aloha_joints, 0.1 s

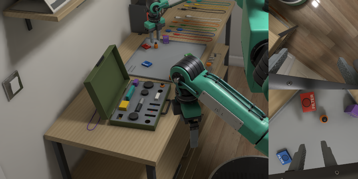R joints 87 71 -100 92 -95 75 68, 573 -515 95, 4 -4 -100, -71 -70 0, 34. L joints 112 96 -83 125 105 -115 49, 342 490 344, 0 0 -100, -30 95 0, 110. Torso joints 661. Base. Camera 295 1333 1118, 18 -79 -59, -98 -16 -10
[1.959, 1.683, -1.456, 2.183, 1.840, -2.004, 0.858, 1.00, 1.512, 1.236, -1.745, 1.610, -1.656, 1.317, 1.182, 0.31, 0.661, 0.000, 0.000, 0.000]

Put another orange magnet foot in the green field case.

[1.961, 1.681, -1.454, 2.182, 1.842, -2.007, 0.859, 1.00, 1.515, 1.229, -1.757, 1.458, -1.573, 1.329, 1.063, 0.31, 0.660, 0.000, 0.000, 0.000]
